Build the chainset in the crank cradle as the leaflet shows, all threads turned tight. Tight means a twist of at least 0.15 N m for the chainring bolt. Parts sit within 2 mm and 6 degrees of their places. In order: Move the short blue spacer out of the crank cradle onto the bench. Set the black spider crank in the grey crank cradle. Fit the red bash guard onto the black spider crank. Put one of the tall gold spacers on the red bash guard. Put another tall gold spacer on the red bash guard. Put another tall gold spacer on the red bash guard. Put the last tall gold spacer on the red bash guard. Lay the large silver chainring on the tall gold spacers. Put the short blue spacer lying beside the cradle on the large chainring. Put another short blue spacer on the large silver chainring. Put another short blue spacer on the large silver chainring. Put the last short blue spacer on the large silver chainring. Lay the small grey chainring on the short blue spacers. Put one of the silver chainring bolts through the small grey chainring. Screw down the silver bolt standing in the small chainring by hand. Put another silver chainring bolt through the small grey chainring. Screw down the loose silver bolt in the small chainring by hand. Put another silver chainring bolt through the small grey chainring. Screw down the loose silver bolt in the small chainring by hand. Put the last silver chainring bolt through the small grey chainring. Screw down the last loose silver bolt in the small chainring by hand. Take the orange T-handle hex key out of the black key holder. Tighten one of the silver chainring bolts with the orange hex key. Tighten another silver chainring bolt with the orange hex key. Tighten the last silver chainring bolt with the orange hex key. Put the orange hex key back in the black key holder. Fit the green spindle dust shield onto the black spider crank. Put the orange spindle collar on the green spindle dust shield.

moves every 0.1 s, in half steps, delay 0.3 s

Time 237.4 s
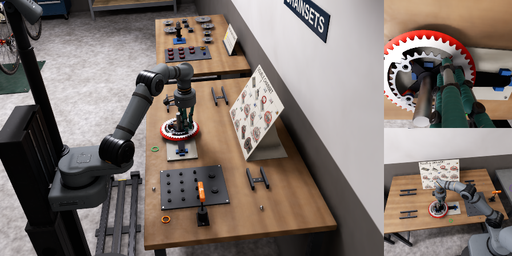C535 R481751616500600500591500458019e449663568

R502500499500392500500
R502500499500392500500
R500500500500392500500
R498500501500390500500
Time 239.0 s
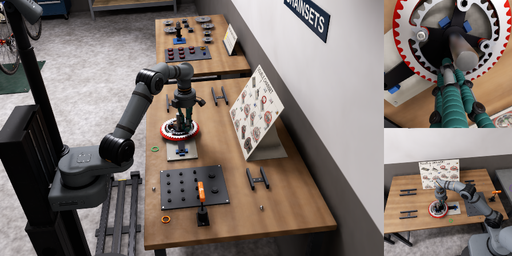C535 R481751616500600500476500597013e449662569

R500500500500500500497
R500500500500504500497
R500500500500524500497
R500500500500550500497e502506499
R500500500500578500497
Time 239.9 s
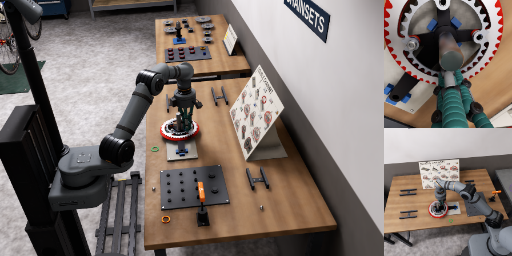C535 R481751616500600500522500597012e449663568

R500500500501608502497e503508497
R500500500498610501505
R500500500498608501500
R500500500501608502500
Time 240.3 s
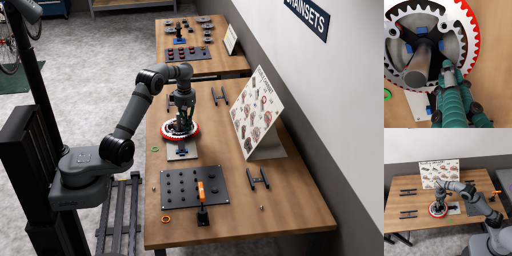C535 R481751616500600500587500550012e449663568

R500500500501608502500
R500500500500608500500
R500500500500610500500
R500500500500608500500e502510496
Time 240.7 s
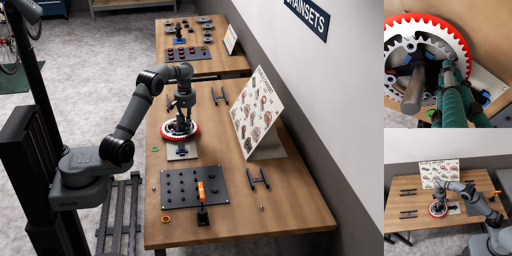C535 R481751616500600500595500470012e449663568

R500500500500608500500
R500500500501608502500
R500500500501608502500
R500500500500608500500
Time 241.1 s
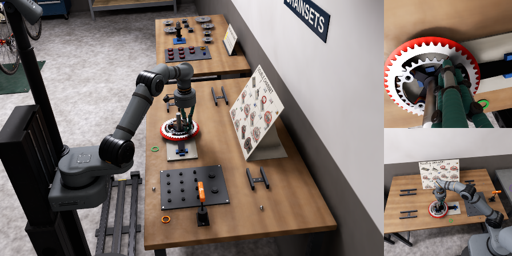C535 R481751616500600500533500406012e449665568

R500500500498608501500
R500500500498608501500
R500500500500608500500
R500500500500608500500
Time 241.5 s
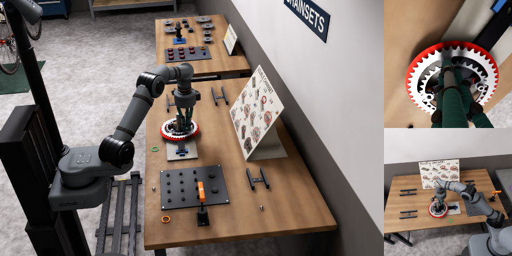C535 R481751616500600500453500412012e449665568

R500500500500608500500
R500500500500610500500e502510499
R500500500500610500500
R500500500500608500500
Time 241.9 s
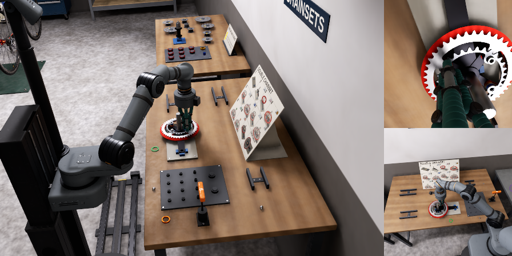C535 R481751616500600500406500465012e449665567

R500500500500600503510
R500500500501562502507
R500500500500522500500
hold
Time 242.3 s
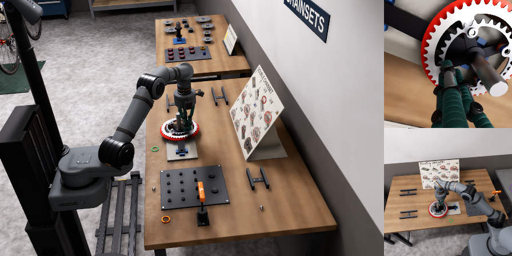C535 R481751616500600500415500552013e450667567

hold
hold
R499486496500496500505
R494472484500490500500
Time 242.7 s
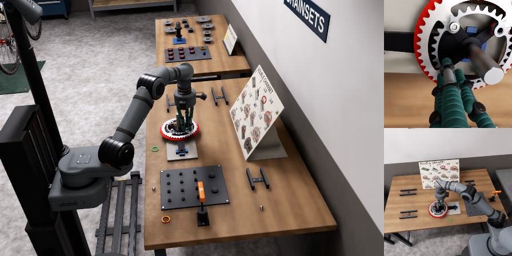C535 R481751616500600500421500561019e450667567

R481476450500470500500
R465490417500450500500
R458500393500438500500
R455504386500432500500
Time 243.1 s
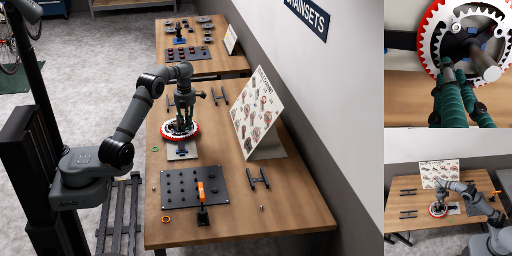C535 R480748614500600500417500555024e448662562

R453508384498428501500
R453510384498428501500
R453512384498430501500
R452512383498430501500
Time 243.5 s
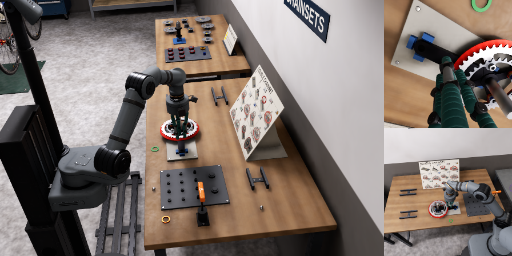C535 R469748587501600501400501503024e439651540

R452510383498430501500
R453508384498430501500
R453508384497430503500
R453508384496430501500
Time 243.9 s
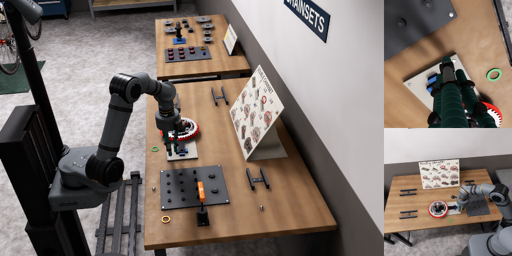C535 R459751562501600501413501451024e430643521

R458508393498434501500
R463508408498444501500
R474508436498460501500
R486510462497476503500
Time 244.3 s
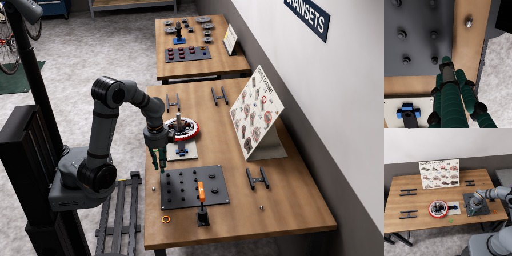C535 R450752539501600501445501417024e420637504

R494508484497490503500
hold
R500500500
hold
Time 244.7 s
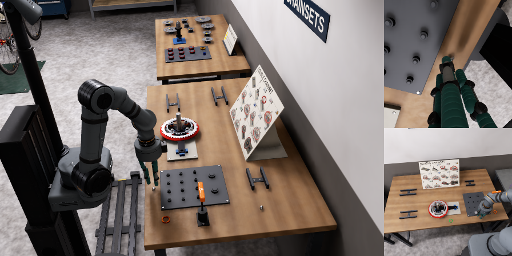C535 R445754527500600501469500405024e416636499

R501502502
R502512509500498500500
R502522514499496498500
R503526513499496498500e508514519
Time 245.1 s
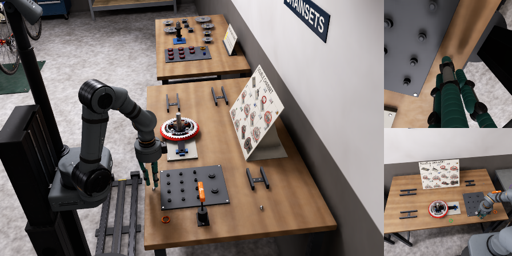C535 R445754527499600500469500405024e417636499

R502524509e507514515
R500520503
R500518500
R500510500
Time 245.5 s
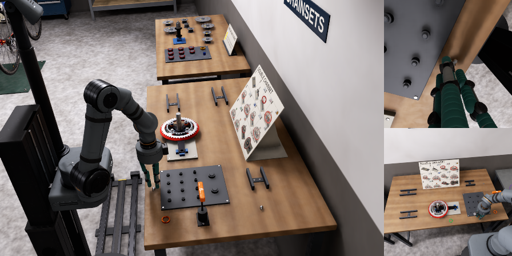C535 R445760529500600499471499404024e419639503

hold
hold
R500500500500498500489
hold
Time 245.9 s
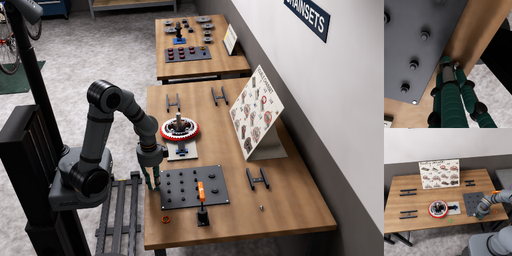C535 R445762529500600500471500404024e421640505

hold
hold
hold
hold
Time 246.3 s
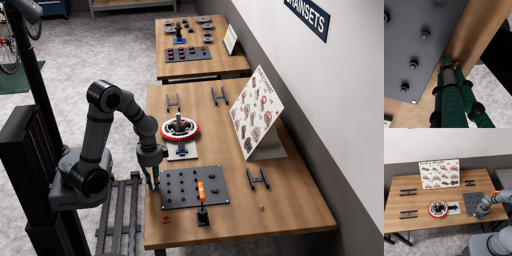C535 R445762529500600499472500404017e421640505

R500500500500500500506
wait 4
R501482502
R501466504501498502500
R501464520502482506500
R503472540502464511500
R506482556500448516500
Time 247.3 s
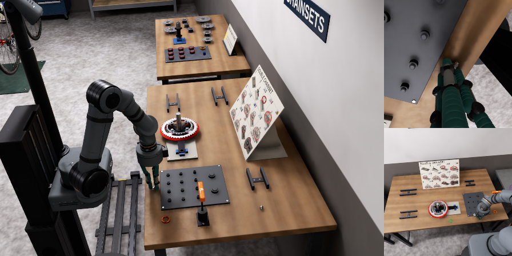C535 R446758530500600500472500404017e419639503

R506486569502436517500
R506492571506434519500
R504498573508434519500
R506504574514434520500
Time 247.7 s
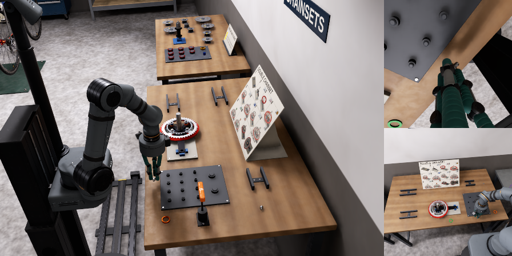C535 R446753539491600499503500400017e425639509

R506506574516434518500
R506506571518436518500
R507504570524438519500
R507502570527438519500
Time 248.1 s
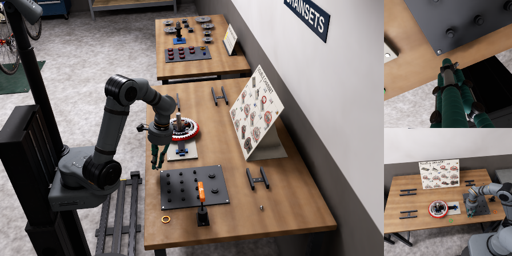C535 R447753555476597498550511414017e436645524

R506502571527438519500
R504502573527438519500
R506502571527440519500
R507502563526444518500
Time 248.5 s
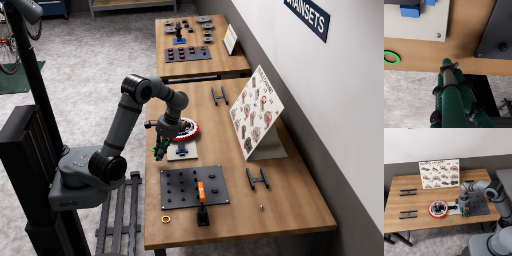C535 R449754571462592499580533450017e446653537

R506502553523452515500
R503510534515470508500
R500518516507486502500
R500512506503494500500
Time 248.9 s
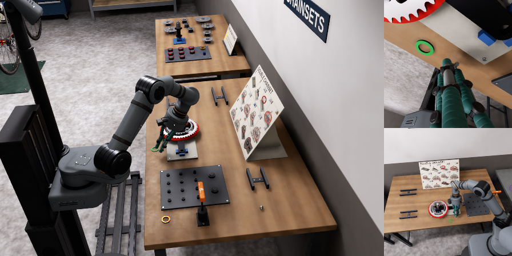C535 R450754587448585496586552500017e454662551

hold
hold
hold
R501510502
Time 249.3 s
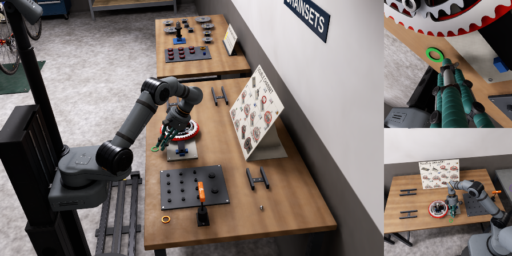C535 R450757589447585495584553507017e455665554

R504518502500502500500
R505516503
R507508502
R506502500
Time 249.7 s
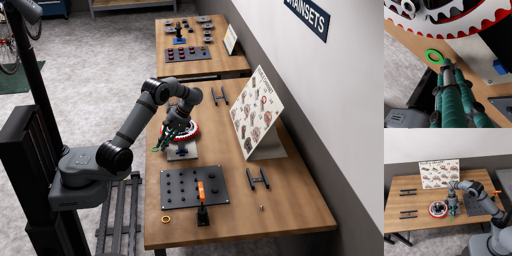C535 R451759590447585495584553507017e456666554

R506500500
R506498500
R504496499
R507494499
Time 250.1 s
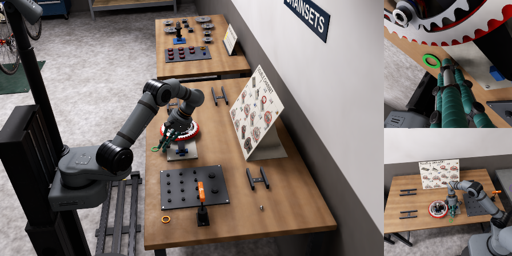C535 R452760590447585496585553507017e457667555

R508492501
R511492501
R511494501
R511498501
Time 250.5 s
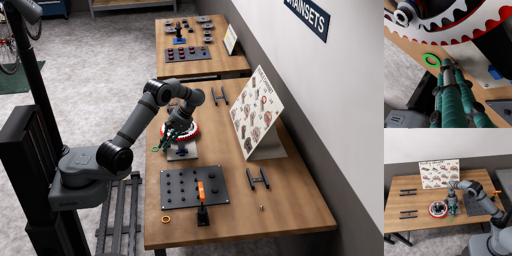C535 R453758590447585495584553507017e457667555

R514498501
R514496501
R510494499
R504492499502500496500
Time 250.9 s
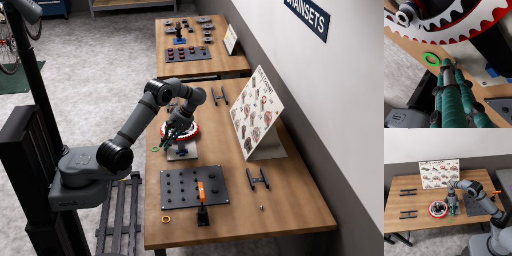C535 R454757590447585495584553507017e458667555

R500490500501500492500
R498492501501500483500
R500498500502500475500
R500500500502500469500
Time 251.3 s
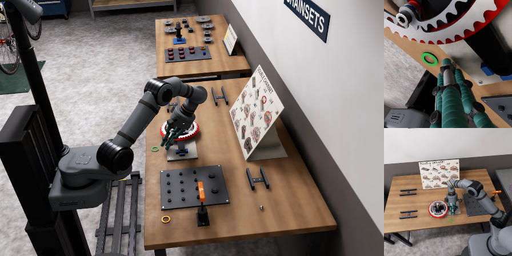C535 R455756590451587496587549507017e457665554

R502500499503500466500e448468473
R502500499501500465500
R499500498501500465500
R500500500503500466500
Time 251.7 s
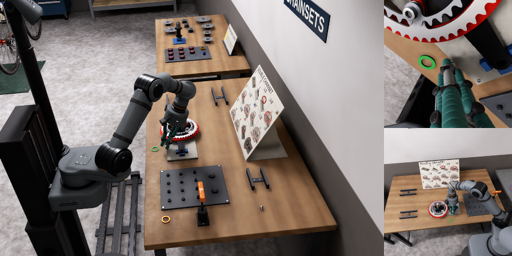C535 R456756590474596498596527508017e447657549

R500500500503500473500
R500498500501500483500
R501498502501500489500
hold
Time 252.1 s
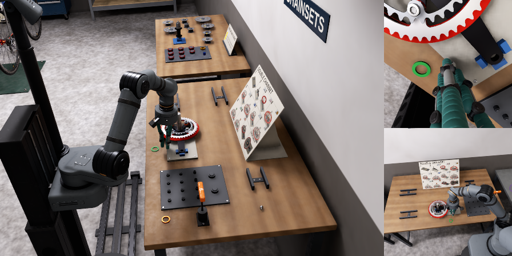C535 R455756590495600500600505508017e436652545

hold
R500500500500500500500
hold
hold
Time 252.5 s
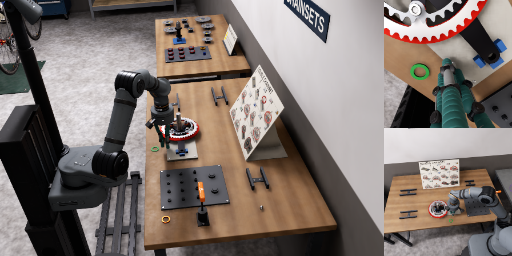C535 R456755590500600500600500508017e434651544

R500500500500500503500
R502502499499500511500
R506502500497500518500
R507502502497500521500
R504502502500500521500
R503502500500500521500
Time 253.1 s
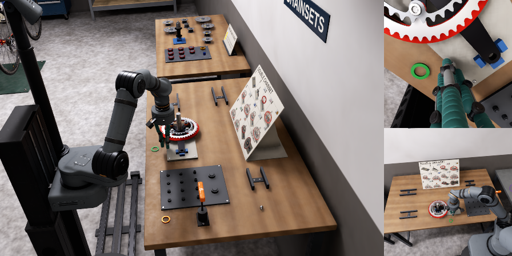C535 R456756590494600500600506508017e438652545

R504502502500500518500
R504504502
R500504500500500503500
R499504498
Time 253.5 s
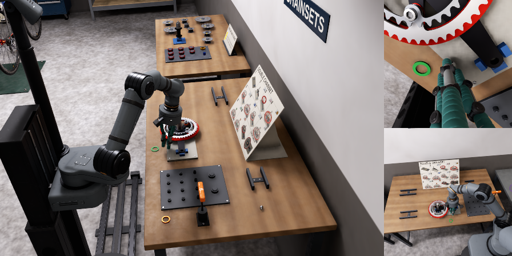C535 R457756590478598498597522508017e445656548

R500504500
R501504502
R500500500500500500510
R500500500500500500506
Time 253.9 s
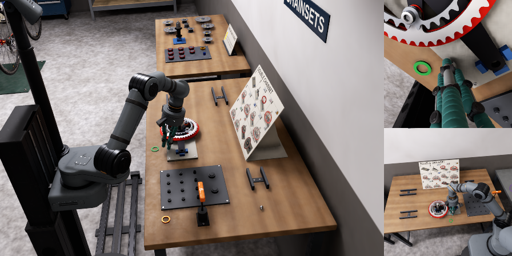C535 R457757590475597498597525508017e446657549

hold
hold
hold
hold
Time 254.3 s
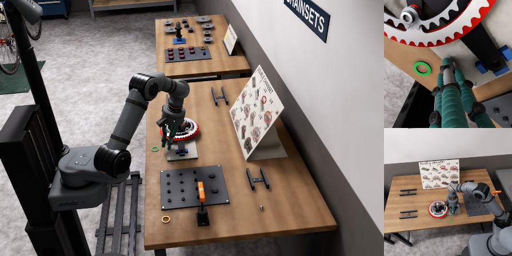C535 R457757590475597498597525508023e446657549

R503500500500500494500
R503502500502500490500
R503502500501500483500
R504502499500500479500
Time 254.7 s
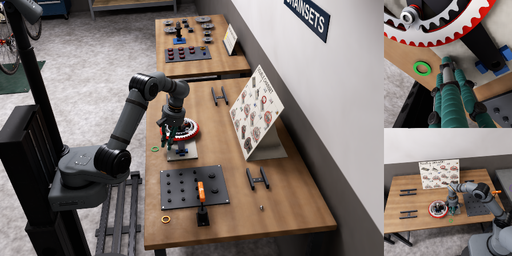C535 R457757591476597498597524508023e445656548

R504502502502500477500
R504502499500500479500
R503502500501500483500
R501500502501500489500
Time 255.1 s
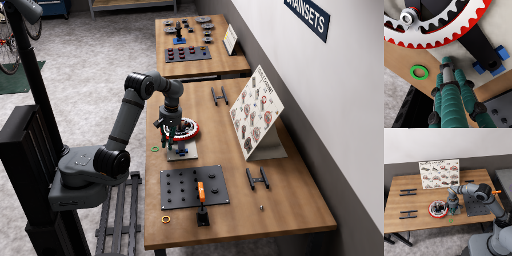C535 R458758591491600500599509508023e440654546

hold
hold
hold
R502500499500500500487
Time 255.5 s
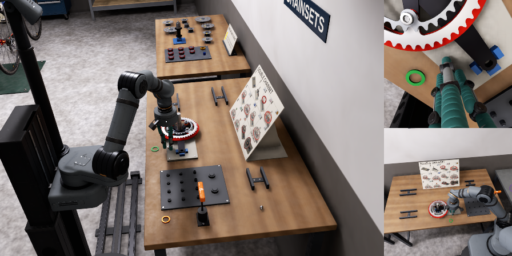C535 R458757591500600500600500508023e436652545

hold
R500500500
hold
hold
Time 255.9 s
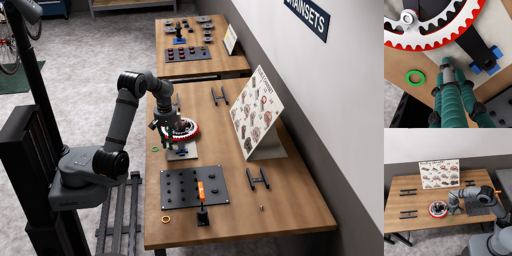C535 R459758591500600500600500508013e436652545

hold
R500500500500500500497
R500500500500500500497
R500500500500500500497
R500500500500500500497
R500500500500500500497
R500500500500500500497
R500500500500500500497
R500500500500500500497
R500500500500500500497
R500500500500500500497
R500492500500500500497
R500476500500500500497
R501458507500494500497
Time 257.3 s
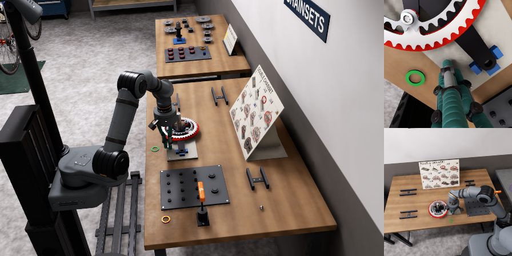C535 R459757591500600500600500508012e436652545

R501446520500484500497
R502440543500464500497
R503438568500436500497
R503436587500418500497
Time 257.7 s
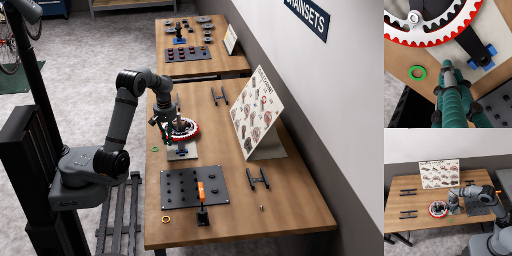C535 R459749593500600501599500514012e435649544

R506434593499414498497
R506440593499414498497
R504454594499414498497
R504484591500416500497
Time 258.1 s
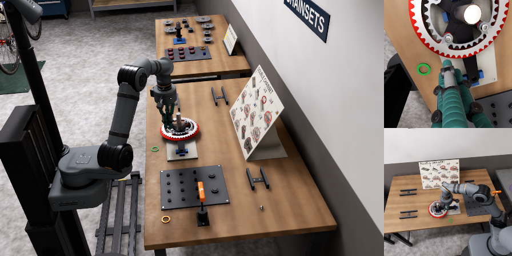C535 R460733612500600500571500570012e436649556

R505516585502420499497
R504546563502442499497
R502572530502474499505
R502572509
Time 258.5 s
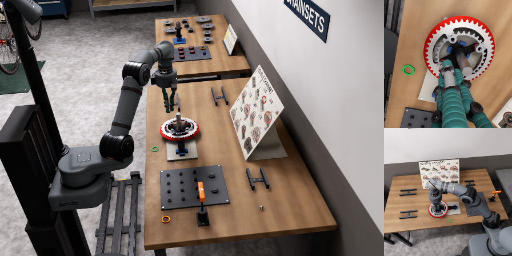C535 R461730629499600500524500597012e437656575

R503554500
R500532500
hold
R500502500
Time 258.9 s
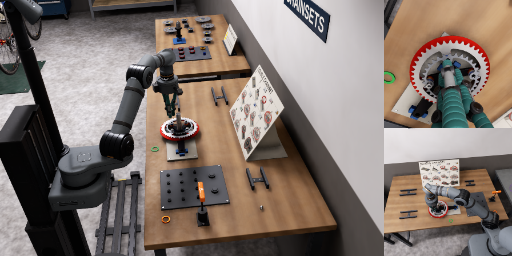C535 R461744633500600500513500599012e438662579

hold
hold
R500502500
R500506500
R500508500
